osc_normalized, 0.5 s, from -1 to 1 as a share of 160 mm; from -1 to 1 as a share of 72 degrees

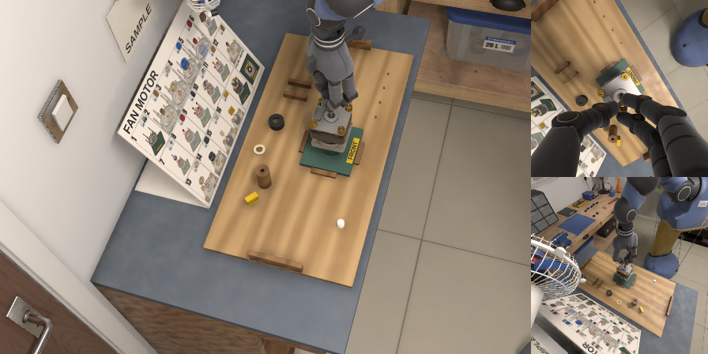R 531 -740 215, 0 0 -100, -20 98 0, 0, tips 0 -12 176, 15 12 178, -15 6 178. Base. Camera 862 11 1330, -11 -49 -87, -92 37 -10

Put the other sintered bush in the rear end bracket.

[0.011, -0.004, -0.104, 0.000, 0.000, 0.000, 1.00, 0.000, 0.000, 0.000, 0.000, 0.000, 0.000, 0.000, 0.000, 0.000, 0.000, 0.000, 0.000]
